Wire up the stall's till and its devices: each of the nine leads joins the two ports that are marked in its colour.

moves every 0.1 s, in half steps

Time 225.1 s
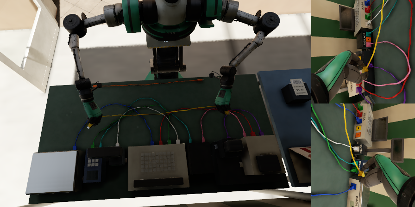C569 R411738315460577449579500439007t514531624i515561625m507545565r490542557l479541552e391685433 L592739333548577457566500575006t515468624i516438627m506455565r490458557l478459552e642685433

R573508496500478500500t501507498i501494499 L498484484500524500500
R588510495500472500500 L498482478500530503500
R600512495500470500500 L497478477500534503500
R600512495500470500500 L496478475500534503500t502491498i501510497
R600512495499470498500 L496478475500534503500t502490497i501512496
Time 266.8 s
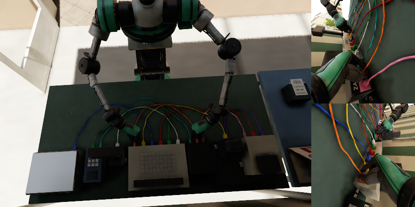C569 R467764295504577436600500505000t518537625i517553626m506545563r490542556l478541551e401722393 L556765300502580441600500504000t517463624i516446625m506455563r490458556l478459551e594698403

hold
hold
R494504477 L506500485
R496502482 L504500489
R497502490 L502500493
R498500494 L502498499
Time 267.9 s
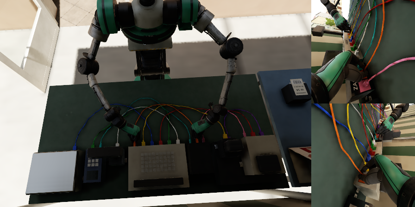C569 R467764295503576436600500504000t516537625i516553626m506545563r490542556l478541551e399722395 L556765301503580440600500505000t516463624i516447625m506455563r490457556l478459551e596697405

Rt499508498i501492498m500500502r500500501l501500501 Lt501492497
Rm500500503r500499502l501500502 Lt502491497i502510497
Rr500499502l501499502 Li502511496
R500498503r500500502 Lt501491497
hold
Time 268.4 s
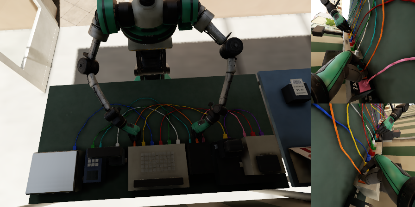C569 R467764296503576436600500504000t515536626i516552626m506545566r490542559l479541553e399722395 L556766301503580440600500505000t516462624i517448625m506455563r490457556l478458551e596697405

hold
R500496503t500510497m500499501r500500501l500500501
Rt500504498i500500499m500499503r500500502 Lt500497499i500502499m500500502r500501502l501501501
Rt500492499i499513501m500499505l500500502 Lt500509501i499488501m500500505r500501504l501502505
Rt500485499i498523501m500500507r500497504l501498503 Lt499517501i498479501m500502508r500502508
R500498503t500484499i499523499m500500506r500498504l501498503 L500498503t500518500i499478500m500501509r500501505
Rt500489500i500514498r500499505l501499503 Lt500512500i499487500
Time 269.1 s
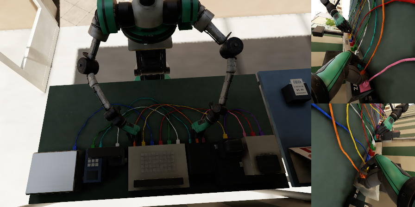C569 R467763296503576435600500504018t515524624i515570627m506544573r490540563l479539557e399722395 L556765301503580440600500505018t515476624i515430626m507457571r490459562l478460556e597697405

Rt500496500i500504498r500500502l500500502 Lt500505500m500500502r500500502l500500502
Rr500500502 Lm500500501
Rr500500501l500500501 Lr500500502
Lt500502500i500497500r500500502l500500501
hold
Lt500503500
Li499496500l501501501
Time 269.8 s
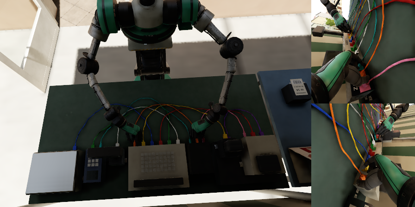C569 R467764296503576435600500504024t515519624i515574625m506544574r490540566l479539559e399722395 L556765301503580440600500505022t515479624i515427625m507457574r490459566l478460558e597697405

R500496503 L500496503
R501490507 L501490507t499504500
R500478520 L499478518
R499466534 L499466534i500499500e530468525
R495454555 L496452556t500500501i500502500
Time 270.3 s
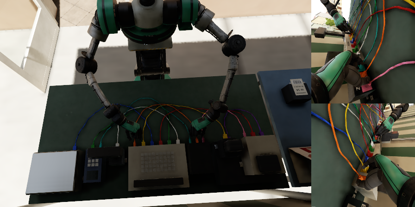C569 R467760300503576435600500504024t515519624i515574625m506544574r490540566l479539559e396722397 L556762305503580440600500505028t515483624i515423625m507457574r490459566l479461559e600694408

R494446571 L495442572t500498500
R495440578 L494438581
R496440579 L496438579
R496440576 L496436576
R495438575 L495436575
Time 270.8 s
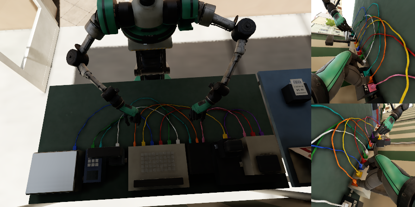C569 R466747317503576435600500504024t515519624i515574625m506544574r490540566l479539559e383717406 L555748322503580440600500505025t515481624i515425625m507457574r490459566l479461559e611684425

R495438575 L495434575
R495436575 L495434575
R495434575 L495432575
R495438572 L495436572502500499500
R497448561 L496446559
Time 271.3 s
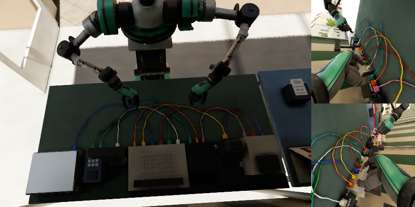C569 R465729338503576435600500505024t515519624i515574625m506544574r490540566l479539559e373709413 L553730343503580440600500505025t515481624i515425625m507457574r490459566l479461559e616679443

R497460545 L497458545
R498478524 L498476524
hold
hold
hold
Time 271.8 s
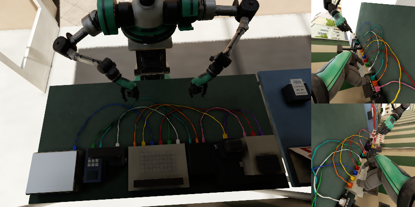C569 R464724344503576435600500505024t515519624i515574625m506544574r490540566l479539559e370705415 L553724349503580440600500505025t515481624i515425625m507457574r490459566l479461559e616677449

hold
hold
hold
R499500498
L500500500
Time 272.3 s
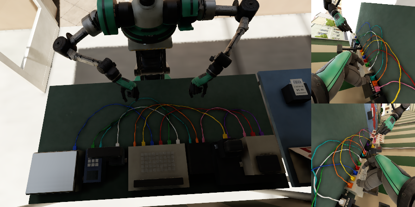C569 R464724344503576435600500505024t515519624i515574625m506544574r490540566l479539559e370705415 L553724349503580440600500505025t515481624i515425625m507457574r490459566l479461559e616677449

hold
hold
hold
hold
hold
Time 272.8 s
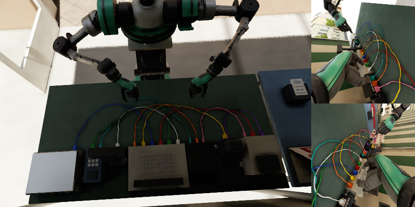C569 R464724344503576435600500505024t515519624i515574625m506544574r490540566l479539559e370705415 L553724349503580440600500505025t515481624i515425625m507457574r490459566l479461559e616677449

hold
hold
hold
hold
hold
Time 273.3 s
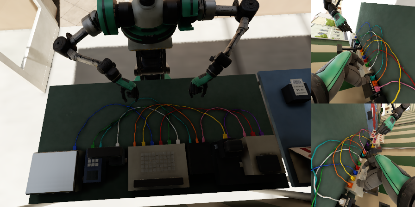C569 R464724344503576435600500505024t515519624i515574625m506544574r490540566l479539559e370705415 L553724349503580440600500505025t515481624i515425625m507457574r490459566l479461559e616677449

done
